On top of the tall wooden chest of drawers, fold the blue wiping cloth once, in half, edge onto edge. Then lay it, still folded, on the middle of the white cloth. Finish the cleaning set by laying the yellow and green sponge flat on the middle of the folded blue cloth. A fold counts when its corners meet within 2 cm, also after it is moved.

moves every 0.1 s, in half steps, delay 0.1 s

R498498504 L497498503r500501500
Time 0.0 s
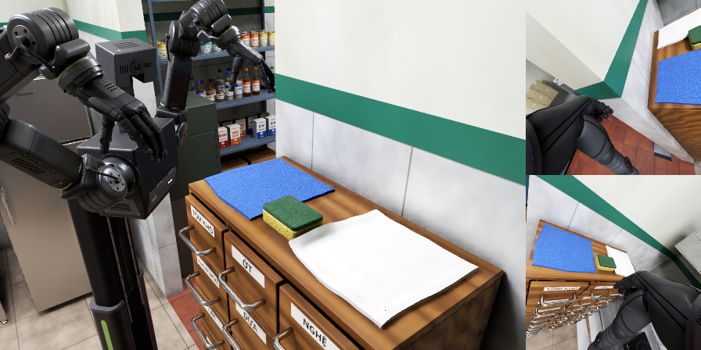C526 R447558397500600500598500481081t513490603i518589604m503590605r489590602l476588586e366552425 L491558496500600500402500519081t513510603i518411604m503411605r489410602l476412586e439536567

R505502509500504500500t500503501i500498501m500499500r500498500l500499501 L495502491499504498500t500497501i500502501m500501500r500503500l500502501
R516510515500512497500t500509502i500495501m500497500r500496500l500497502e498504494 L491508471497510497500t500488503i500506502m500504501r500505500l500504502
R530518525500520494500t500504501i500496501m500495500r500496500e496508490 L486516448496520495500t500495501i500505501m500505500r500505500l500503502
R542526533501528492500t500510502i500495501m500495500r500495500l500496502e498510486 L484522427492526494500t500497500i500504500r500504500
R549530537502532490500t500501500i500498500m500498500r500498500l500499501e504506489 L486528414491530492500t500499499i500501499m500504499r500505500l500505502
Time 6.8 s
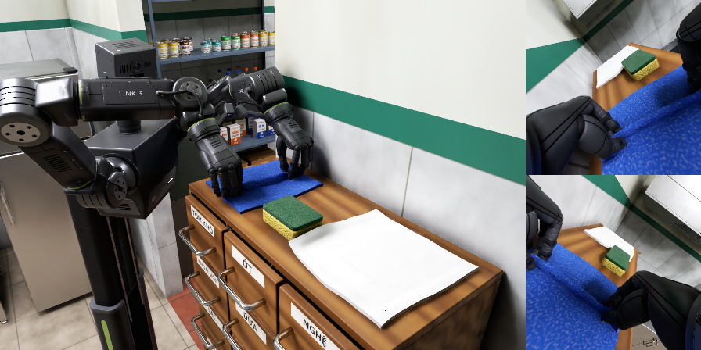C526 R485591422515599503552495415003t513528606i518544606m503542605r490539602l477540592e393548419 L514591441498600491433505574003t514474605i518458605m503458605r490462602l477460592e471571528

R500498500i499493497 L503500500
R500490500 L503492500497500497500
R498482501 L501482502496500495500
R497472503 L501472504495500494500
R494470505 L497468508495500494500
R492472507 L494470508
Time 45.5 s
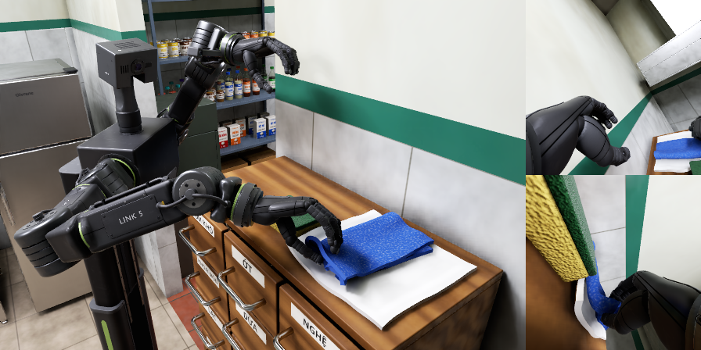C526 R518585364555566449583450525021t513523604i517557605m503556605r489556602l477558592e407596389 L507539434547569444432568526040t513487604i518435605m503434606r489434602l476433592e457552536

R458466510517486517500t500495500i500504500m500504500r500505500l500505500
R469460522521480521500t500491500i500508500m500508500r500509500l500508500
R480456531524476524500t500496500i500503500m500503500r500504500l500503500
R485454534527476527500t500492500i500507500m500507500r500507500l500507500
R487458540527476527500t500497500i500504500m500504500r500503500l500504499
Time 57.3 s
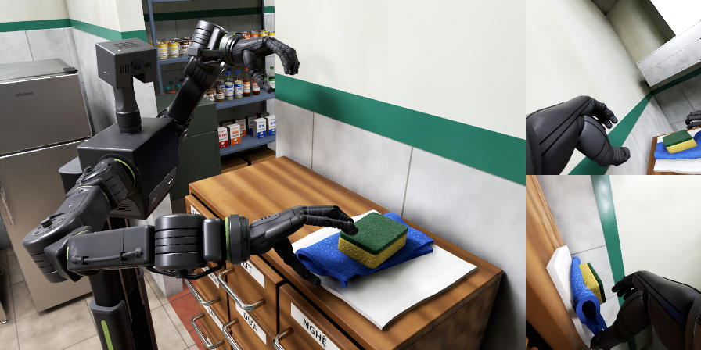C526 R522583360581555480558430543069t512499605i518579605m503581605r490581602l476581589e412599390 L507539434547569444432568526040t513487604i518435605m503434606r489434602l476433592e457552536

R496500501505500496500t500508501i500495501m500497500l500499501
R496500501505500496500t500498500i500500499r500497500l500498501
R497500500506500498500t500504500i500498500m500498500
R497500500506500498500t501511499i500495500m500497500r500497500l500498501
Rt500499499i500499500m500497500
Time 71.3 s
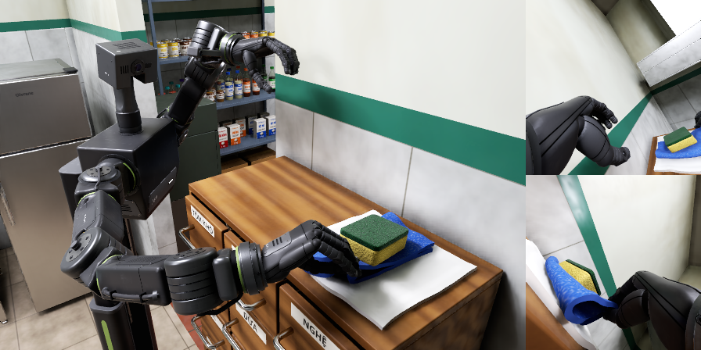C526 R528583354589544493545414525000t512533604i518543606m504535603r490539603l476541592e424609392 L507539434547569444432568526040t513487604i518435605m503434606r489434602l476433592e457552536

R494506500t500485500i500517500m500523502r500521500l500523500
R494504500t501482501i500519500m499525503r500515499
R493502498t501483501i499515498m500515499r501508499l502510499
R495502497t500493500i500506499m500507499r500506500l501504499
R492502494t500499500i500501500m500501499r500504500
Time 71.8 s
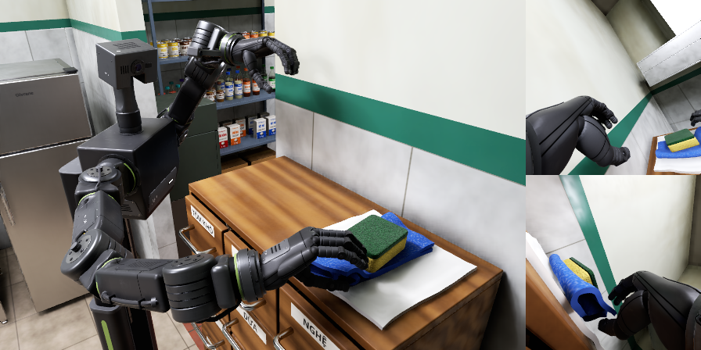C526 R527584352589544493545414526036t513515604i517564605m504563605r490560602l476563592e424609392 L507539434547569444432568526040t513487604i518435605m503434606r489434602l476433592e457552536

R491500492
R488498492
R485494492
R482490495
R479488494
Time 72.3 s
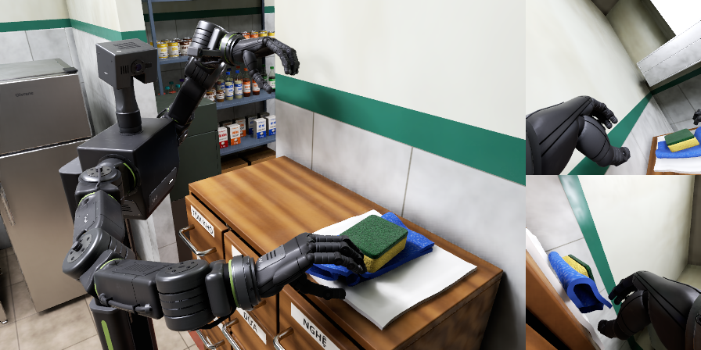C526 R525584349589544493545414526034t513516605i518563606m504563605r489563602l477564592e425608392 L507539434547569444432568527040t513487604i518435605m503434606r489434602l476433592e457552536

R477488499
R479488500
hold
R491494505
hold
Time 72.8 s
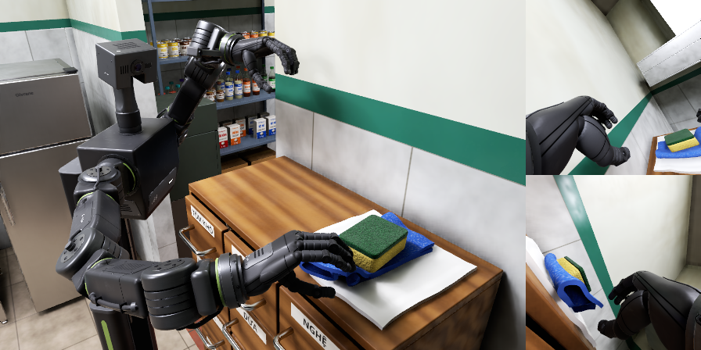C526 R522582349589544493545414526034t513516605i518563606m504563605r489563602l477564592e423608391 L507539434547568444432568526040t513487604i518435605m503434606r489434602l476433592e457552536

hold
hold
R502496511
R507496517
R515494524
R518494527
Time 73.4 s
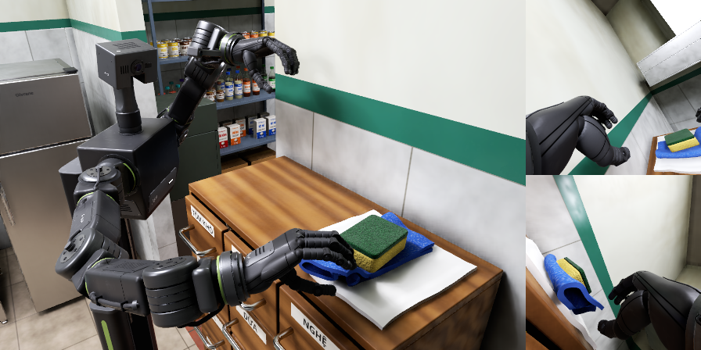C526 R523582350589544493545414525034t513516605i518563606m504563605r489563602l477564592e423608391 L507539434547569444432568526040t513487604i518435605m503434606r489434602l476433592e457552536

R518492527
R513492524
R509488519
R508484515
R506482513
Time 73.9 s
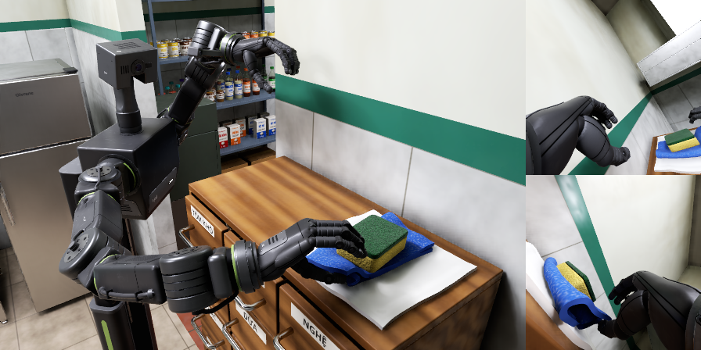C526 R527580354589544493545414526034t513516605i518563606m504563605r489563602l477564592e424608392 L507539434547569444432568526040t513487604i518435605m503434606r489434602l476433592e457552536

R506480513
R506480513
R505480512
hold
R498492507
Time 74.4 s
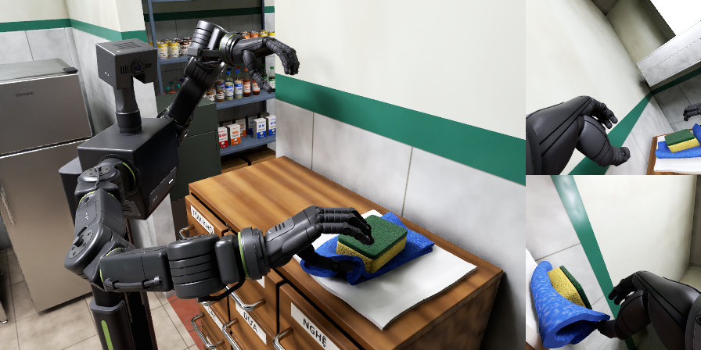C526 R529577356589544493545414526034t513516605i518563606m504563605r489563602l477564592e426606393 L507539434547569444432568526040t513487604i518435605m503434606r489434602l476433592e457552536

hold
hold
R495492504
R495488504
R498484507
R499484508
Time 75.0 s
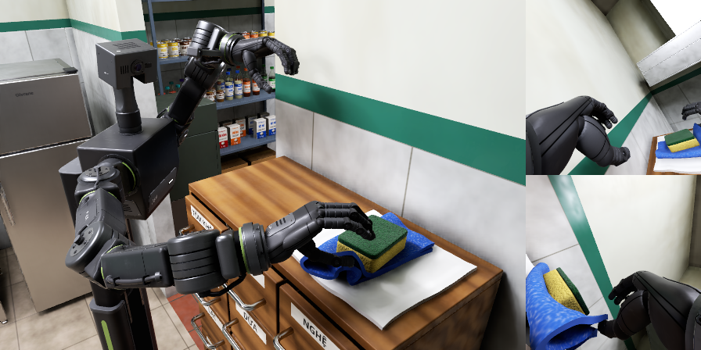C526 R529575356589544493545414526034t513516605i518563606m504563605r489563602l477564592e427605393 L507539434547569444432568526040t513487604i518435605m503434606r489434602l476433592e457552536

R501486513
R501490513
hold
R498496507
hold
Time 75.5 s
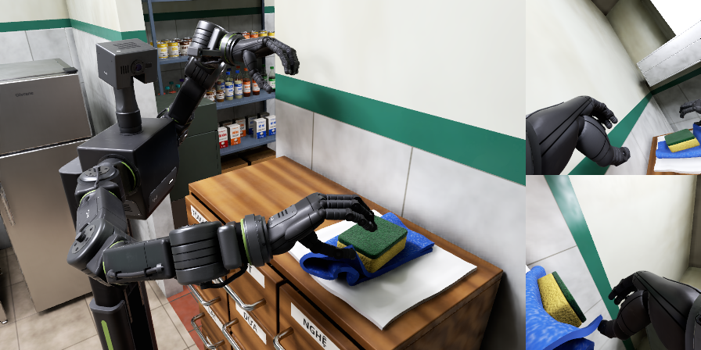C526 R530574357589544493545414525034t513516605i518563606m504563605r489563602l477564592e427604393 L507539434547569444432568526040t513487604i518435605m503434606r489434602l476433592e457552536

hold
R495502507
R494508505
R494514502
R493516498
R493518495e499502498
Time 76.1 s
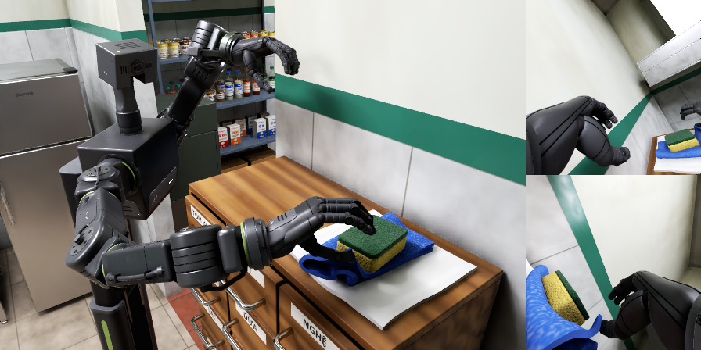C526 R529576357589544493545414526034t513516605i518563606m504563605r489563602l477564592e426606393 L507539434547569444432568526040t513487604i518435605m503434606r489434602l476433592e457552536

R493520492
R494520490
R494522490
R494522490
R495522494
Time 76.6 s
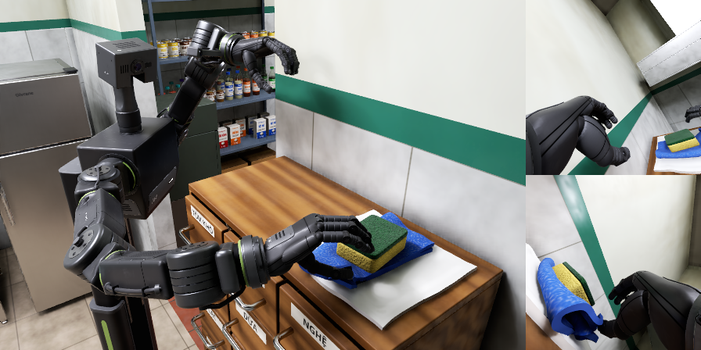C526 R529581353589544493545414526034t513516605i518563606m504563605r489563602l477564592e426607393 L507539434547569444432568527040t513487604i518435605m503434606r489434602l476433592e457552536

R495518497
R494514500
R494508500
R493502501
R490498498
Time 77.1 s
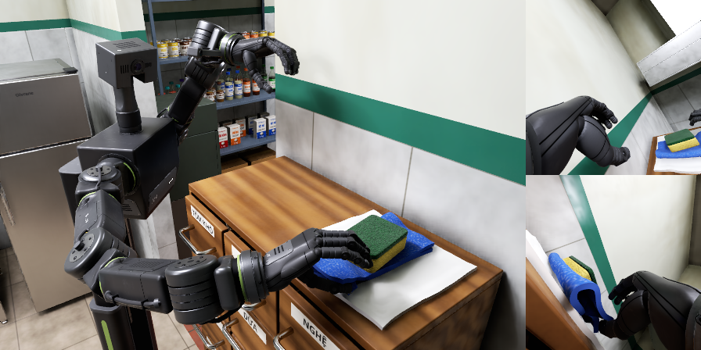C526 R528584352589544493545414525034t513516605i518563606m504563605r489563602l477564592e426609392 L507539434547569444432568527040t513487604i518435605m503434606r489434602l476433592e457552536

R485496495
R479494492
R476492491
R471486491
R469484492
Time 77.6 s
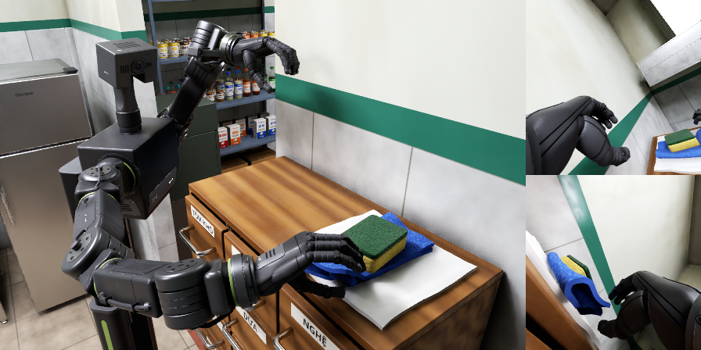C526 R524583349589544493545414525034t513516605i518563606m504563605r489563602l477564592e424608392 L507539434547569444432568526040t513487604i518435605m503434606r489434602l476433592e457552536

R478486496
hold
hold
hold
hold
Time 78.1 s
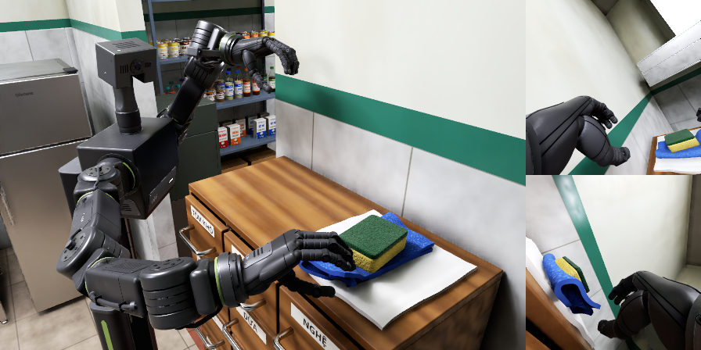C526 R522582348589544493545414526034t513516605i518563606m504563605r489563602l477564592e423607392 L507539434547569444432568526040t513487604i518435605m503434606r489434602l476433592e457552536

hold
R501484510
R506470513
R513462521
R520462525
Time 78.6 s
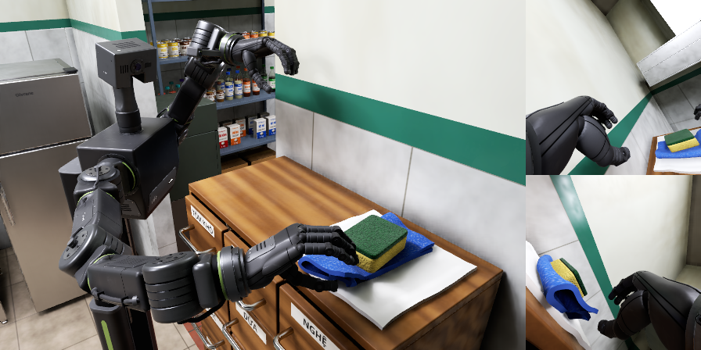C526 R524578350589544493545414525034t513516605i518563606m504563605r489563602l477564592e425605392 L507539434547569444432568527040t513487604i518435605m503434606r489434602l476433592e457552536

R522472528
R521486527
R511504519
R504518510
R498524501
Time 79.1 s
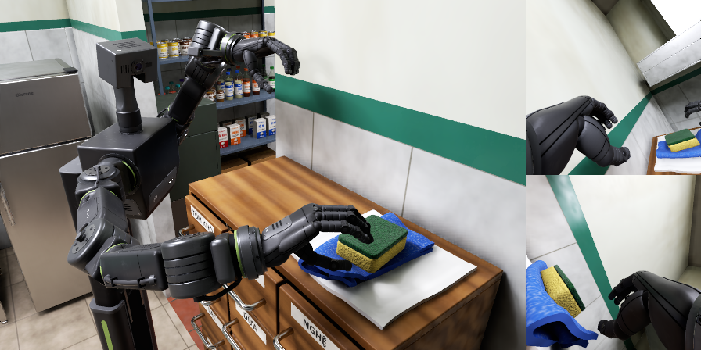C526 R528577353589545493545414526034t513516605i518563606m504563605r489563602l477564592e427605393 L507539434547569444432568526040t513487604i518435605m503434606r489434602l476433592e457552536

R496526498
R496526498
R494524500
R496518501
R496512501
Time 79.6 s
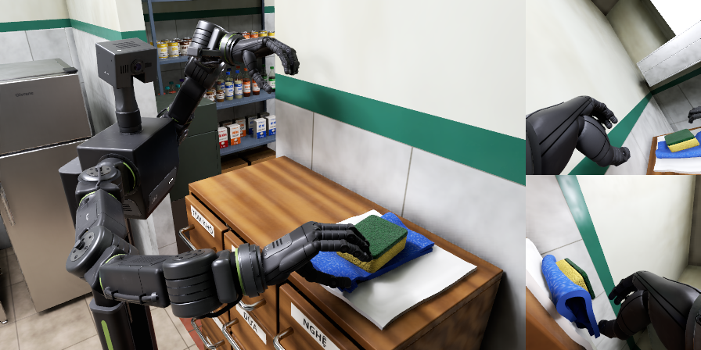C526 R528583352589544493545414525034t513516605i518563606m504563605r489563602l477564592e426608393 L507539434547569444432568526040t513487604i518435605m503434606r489434602l476433592e457552536

hold
R495498504
R497486505
R494476505
R487468501
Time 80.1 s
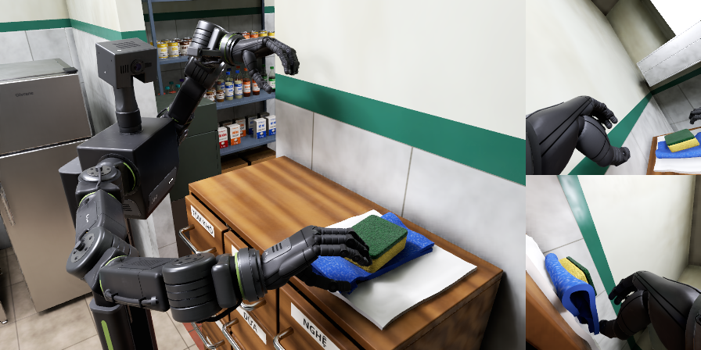C526 R527581352589544493545414526034t513516605i518563606m504563605r489563602l477564592e427608393 L507539434547569444432568527040t513487604i518435605m503434606r489434602l476433592e457552536

R480468496
R471480491
R465494488
R472502490
hold
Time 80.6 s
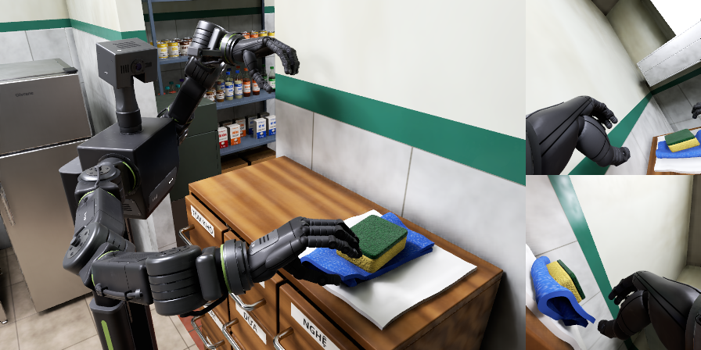C526 R522579349589544493545414526034t513516605i518563606m504563605r489563602l477564592e425606392 L507539434547568444432568527040t513487604i518435605m503434606r489434602l476433592e457552536

R494500502
hold
hold
hold
hold
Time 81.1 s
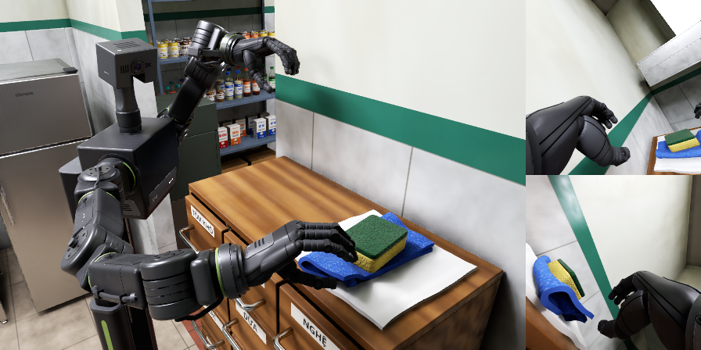C526 R522579349589544493545414526034t513516605i518563606m504563605r489563602l477564592e425606392 L507539434547569444432568526040t513487604i518435605m503434606r489434602l476433592e457552536

R494498505
R494498505
hold
hold
R505488514e507488502
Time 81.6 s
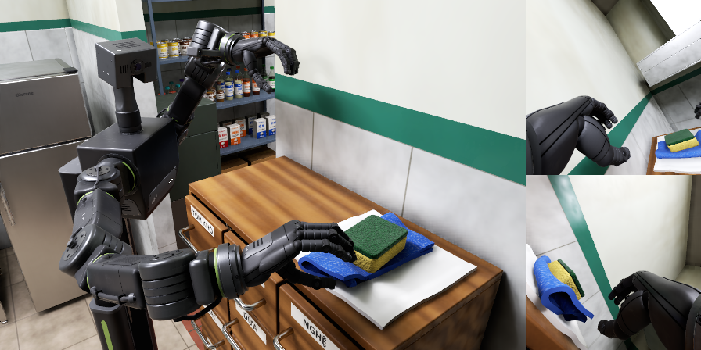C526 R522579349589544493545414525034t513516605i518563606m504563605r489563602l477564592e424606392 L507539434547569444432568527040t513487604i518435605m503434606r489434602l476433592e457552536

R515480524
R523480533
R530488537
R530500537
R528508532
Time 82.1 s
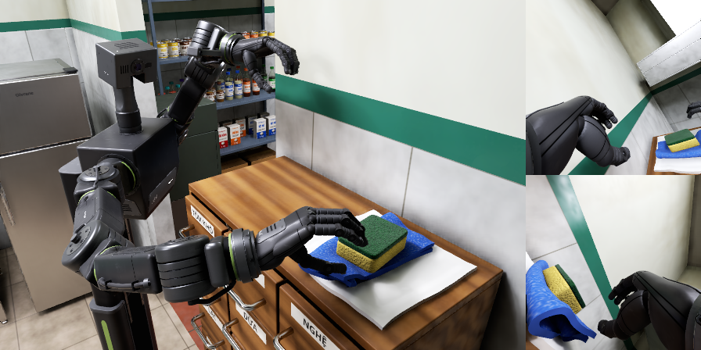C526 R528577354589544493545414525034t513516605i518563606m504563605r489563602l477564592e426605393 L507539434547568444432568526040t513487604i518435605m503434606r489434602l476433592e457552536

R516516521
R505522509
R497524500
R495524497
R496518498
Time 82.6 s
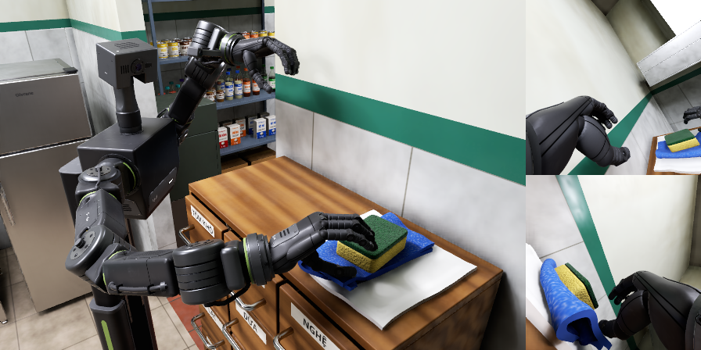C526 R530581355589544493544414525034t513516605i518563606m504563605r489563602l477564592e426608393 L507539434547569444432568527040t513487604i518435605m503434606r489434602l476433592e457552536

R497516500
R498508501
R497500503
R495486504
R493474501
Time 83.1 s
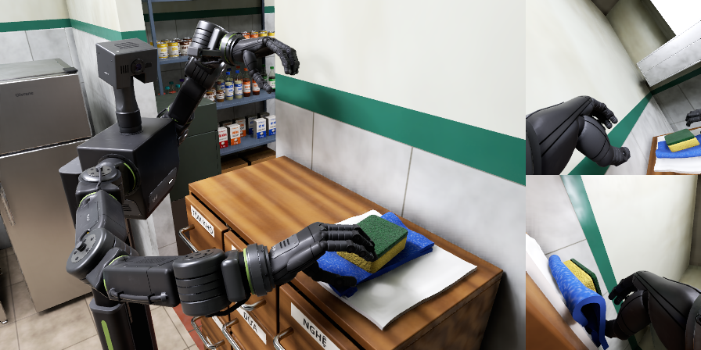C526 R530583355589544493545414525034t513516605i518563606m504563605r489563602l477564592e426609393 L507539434547569444432568526040t513487604i518435605m503434606r489434602l476433592e457552536

R486466496
R478464493
R468472485
R463486482
R463498479
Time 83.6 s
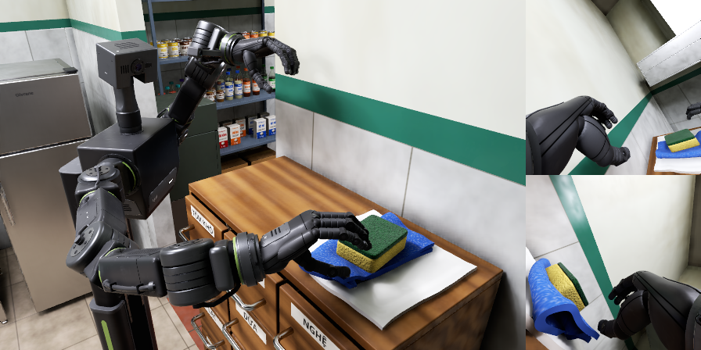C526 R526577351589544493545414526034t513516605i518563606m504563605r489563602l477564592e426605393 L507539434547568444432568526040t513487604i518435605m503434606r489434602l476433592e457552536

R466508482
hold
R489504499
hold
hold
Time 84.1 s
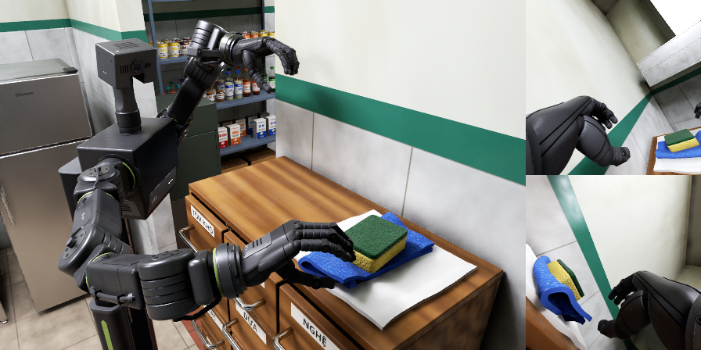C526 R522579348589544493545414525034t513516605i518563606m504563605r489563602l477564592e424606392 L507539434547569444432568526040t513487604i518435605m503434606r489434602l476433592e457552536

hold
R477484507497502505500t500497500i500502500m500502500r500503500l500503500
R457470511496504511500
R432454520493506517500t500492500i500507500m500507500r500508500l500508500e433480484
R417446530493508519500t500498500i500502500m500502500r500502500l500502500e422478484
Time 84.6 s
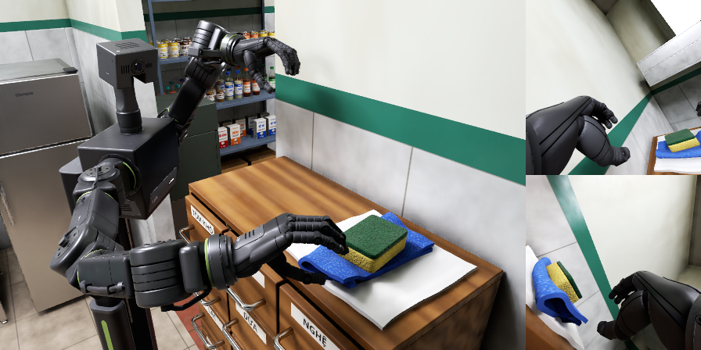C526 R516575349587549490550417526041t513513605i518566606m504566605r489567602l476569592e417604390 L507539434547569444432568527040t513487604i518435605m503434606r489434602l476433592e457552536

R408440544492508521500t500494500i500506500m500506500r500505500l500505500e417478487
R406438553493508519500t500498500i500502500m500502500r500501500l500501500
R410440558493506517500t500493500i500507500m500507500r500507500l501504500
R416444555495506515500t500498500i500502500m500502500r500502500
R430454545496504514500t500493500i500506500m500507500r500507500l501504499
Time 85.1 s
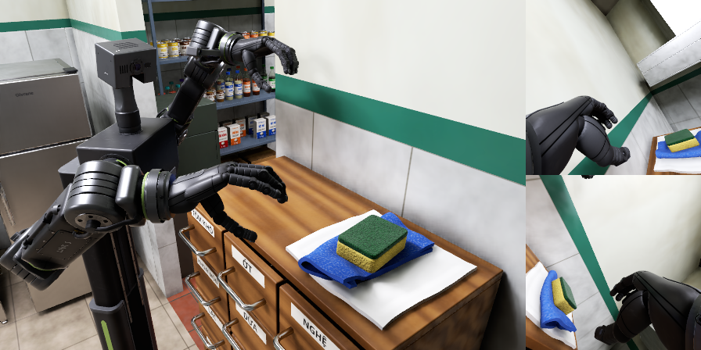C526 R495562360577561482563428527055t512506605i518573606m503573605r489573602l477575592e401601388 L507539434547568444432568526040t513487604i518435605m503434606r489434602l476433592e457552536

R447464533496502511500l500504499
R467478521m500504500
Rl500502499
hold
R497498505500500500500
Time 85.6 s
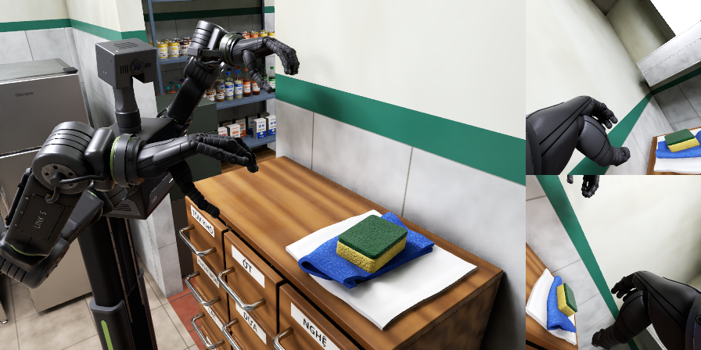C526 R489558363575563480566430528064t512501605i518577606m503578605r489578602l478576591e399601388 L507539434547569444432568527040t513487604i518435605m503434606r489434602l476433592e457552536

hold
Rl499503499
hold
R498498504
hold
hold
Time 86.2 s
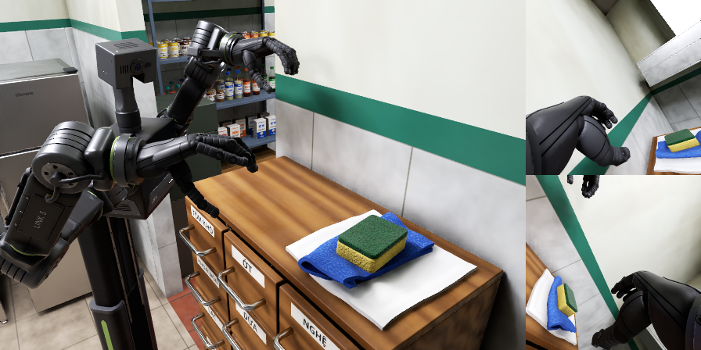C526 R489558363575563480566430527064t512501605i518577606m503578605r489578602l477578591e398601388 L507539434547568444432568526040t513487604i518435605m503434606r489434602l476433592e457552536

hold
hold
hold
hold
hold
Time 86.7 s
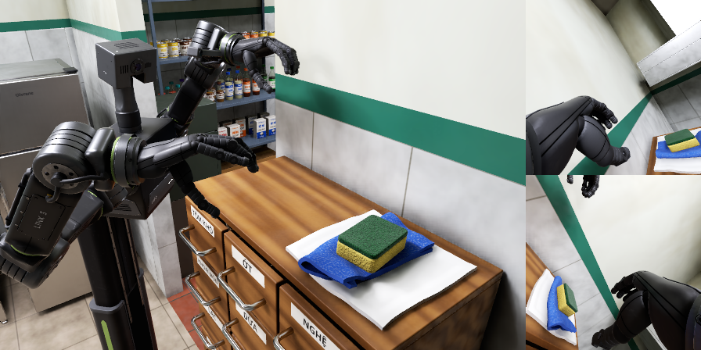C526 R489558363575563480566430528064t512501605i518577606m503578605r489578602l477578591e398601388 L507539434547569444432568526040t513487604i518435605m503434606r489434602l476433592e457552536

hold
hold
hold
hold
hold
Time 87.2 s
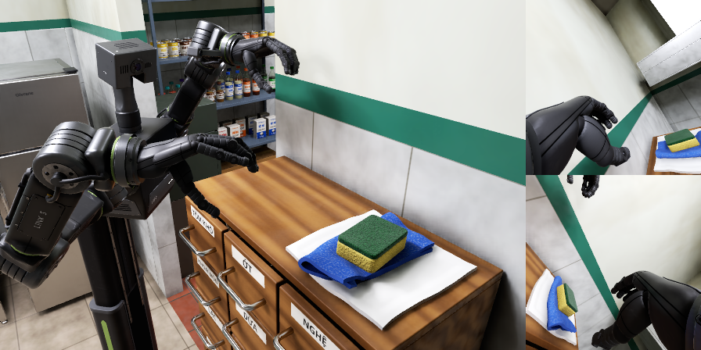C526 R489558363575563480566430528064t512501605i518577606m503578605r489578602l477578591e398601388 L507539434547569444432568526040t513487604i518435605m503434606r489434602l476433592e457552536

done
